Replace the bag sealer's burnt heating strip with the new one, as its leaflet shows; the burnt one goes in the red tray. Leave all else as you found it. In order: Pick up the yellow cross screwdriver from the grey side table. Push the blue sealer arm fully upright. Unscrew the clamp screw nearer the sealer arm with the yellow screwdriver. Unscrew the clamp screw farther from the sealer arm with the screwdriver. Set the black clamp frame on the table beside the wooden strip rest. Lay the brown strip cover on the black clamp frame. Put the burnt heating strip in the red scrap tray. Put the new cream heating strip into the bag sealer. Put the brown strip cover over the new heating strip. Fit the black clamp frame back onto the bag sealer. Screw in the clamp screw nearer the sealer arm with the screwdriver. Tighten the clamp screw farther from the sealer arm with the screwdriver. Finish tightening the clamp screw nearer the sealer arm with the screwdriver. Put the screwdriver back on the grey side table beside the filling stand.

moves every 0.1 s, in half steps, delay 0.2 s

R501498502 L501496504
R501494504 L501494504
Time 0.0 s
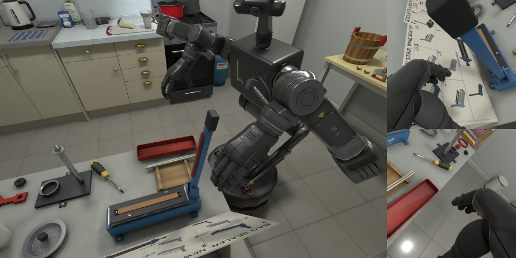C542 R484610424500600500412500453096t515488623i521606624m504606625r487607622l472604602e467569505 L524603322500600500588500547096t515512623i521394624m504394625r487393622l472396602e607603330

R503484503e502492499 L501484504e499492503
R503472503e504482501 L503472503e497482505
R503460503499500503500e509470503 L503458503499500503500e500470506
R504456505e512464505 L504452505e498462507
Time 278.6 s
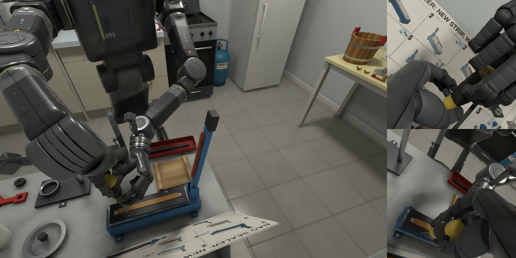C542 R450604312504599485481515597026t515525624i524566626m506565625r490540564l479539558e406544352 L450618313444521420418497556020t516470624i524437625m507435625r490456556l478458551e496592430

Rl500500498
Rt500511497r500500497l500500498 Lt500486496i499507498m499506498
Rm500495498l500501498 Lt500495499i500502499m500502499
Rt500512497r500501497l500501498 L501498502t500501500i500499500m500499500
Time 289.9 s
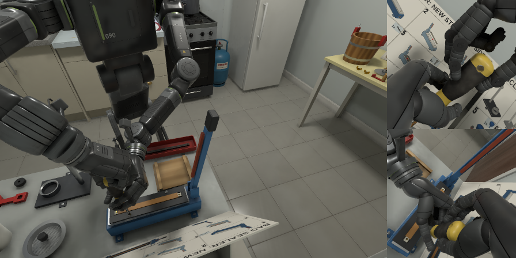C542 R451605314481598494596520519025t516525625i524564625m506567625r490540561l479540555e371543346 L447619309444518419417500556009t515465624i523442626m506442625r490460566l479461560e490590426

R498506501497598499500r500501497l500500498e477476501
R499506503497596499500
R497506503497596499500i499493497l500501498
R496506501497600499500
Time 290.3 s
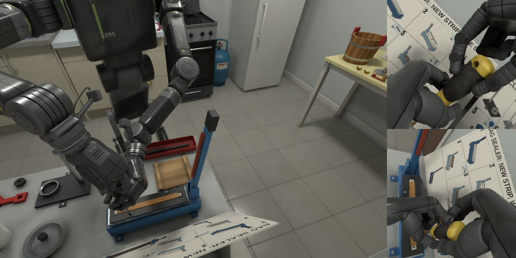C542 R451605314483598506587518453025t515525625i524564625m506566625r491541558l479540553e365537346 L447620309444518419418500557009t515465624i523442626m506442625r490460566l479461560e490590426

R496506501498604501500r499501499
R496506501498610501500
R497506503498616501500r499501499l500501499e555500495
R497506503497622499500
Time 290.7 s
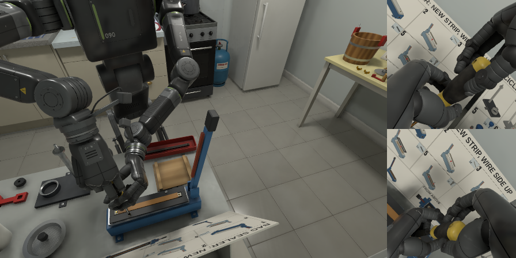C542 R451605314494599515526516405025t515526624i524564625m506567625r490542557l478541552e370536346 L447619309444518419417500556009t515465624i523442626m506442625r490460566l479461560e490590426

R495504504497626499500e571506501
R495504506498628501500
R496504508498626501500
R498504507498624501500e577522511
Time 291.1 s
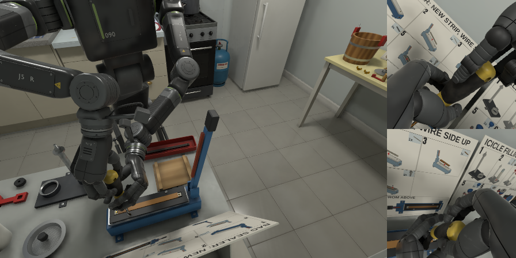C542 R451605314510599513445516418025t515526624i524564625m506567625r490542556l478542551e383537346 L447620309444518419418500557009t515465624i523442626m506442625r490460566l479461560e490590426

R498504507497626499500
R498504507500612500500
R499504509500570500500
R500504506
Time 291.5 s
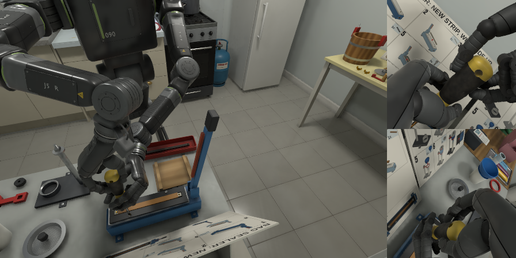C542 R451605314517599501403517483025t515526624i524564625m506567625r490542556l478542551e396541348 L447620309444518419418500557009t515465624i523442626m506442625r490460566l479461560e490590426

hold
hold
R501498502500500500500 L501494502
hold
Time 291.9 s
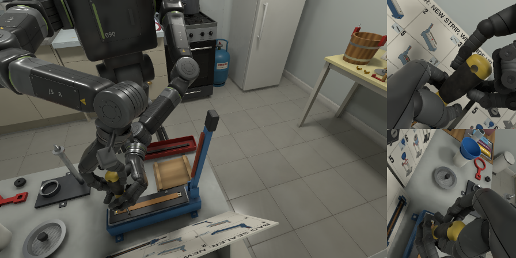C542 R450605314517599500402517487025t515526624i524564625m506567625r490542556l478542551e397542349 L447619309444518419418500557009t515465624i523442626m506442625r490460566l479461560e489590426

hold
hold
hold
R501496504500500500500 L501490504
hold
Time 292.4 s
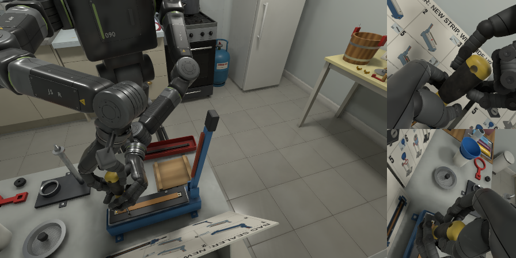C542 R450605314517599500402517488025t515526624i524564625m506567625r490542556l478542551e397542349 L447619309444518419417500557009t515465624i523442626m506442625r490460566l479461560e490590426

hold
hold
R499502504500496500500t500519495m500489496r500501500
R500504506501492502500t500508498i499497499m500495498 Lr500499500
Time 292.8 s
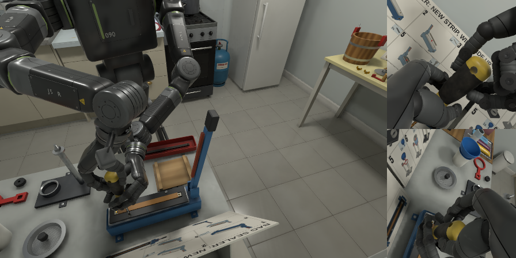C542 R451604314517599500402517488025t516526624i524564625m506567625r490542556l478542551e397542349 L447619309444518419417500556009t515465624i523442626m506442625r490460566l479461560e490590426

R499504504501484502500t500499500i500501500m500501500r500499500
R501502504501470502500t500499500i500501500r500499500
R503498501501434502500t499499500i500502500m500502500 Lr499500500
R503492503501400502500t499498500i500502500m500502500e453478490
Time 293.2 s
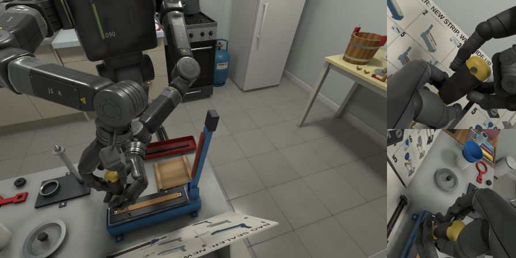C542 R450605314516599503405516473028t517524625i524566625m506568625r490542556l478542551e396542348 L447618309444518419417500556009t515465624i523442626m506442625r490459566l479461560e490590426

R504484505501382504500t499496500i500503500m500504500e440470490
R504478505501378504500t499491499i500510500m500510500r500500503l500500503e434468491 Lr500500501
R506476505501378504500t499488500i500516500m500514500r500499503l500499503e433474494
R508476504502378506500i500512501r500499507l501498506e432480496
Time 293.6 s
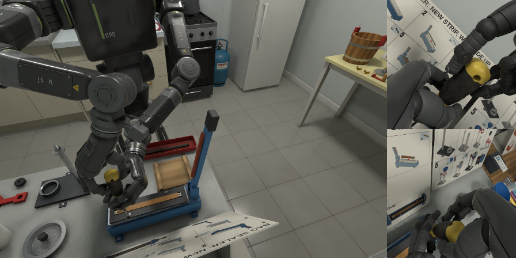C542 R451602315506599513453515413042t516518624i524574625m506575625r490541558l478541553e385537346 L447618309444518419418500557009t515465624i523441626m506441625r490460566l479461560e490589426

R508480506502378506500m501505500l501499503e433488500
R506486505502378506500i500501500l500500503e438492503
R504492505503384503500r500500502l500500502
R502494506503388503500r500500502
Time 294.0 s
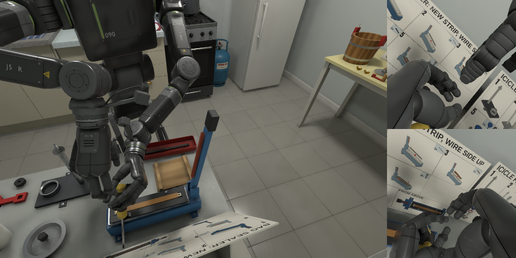C542 R451599315492599514524516404058t515510625i524583626m506583625r490540563l478540557e372533346 L447618309444518419418500557009t515465624i523442626m506441625r490460566l479461560e490590426

R503494503505392503500r500500502
R501498504503394503500l501500501
R503498503503398503500e497516499
R501498504503398503500l500499501
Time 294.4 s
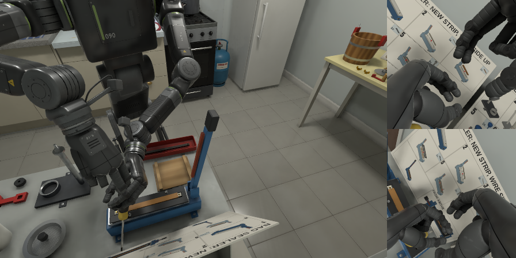C542 R451599315480598504587519455058t515510625i524583625m507583625r490540566l479540559e366536346 L447618309444518419418500557009t515465624i523442626m506441625r490460566l479461560e491590426

R501496504505398503500
R500500506505394503500
R500498506503392503500e556518497
R500498506503386503500l501500500
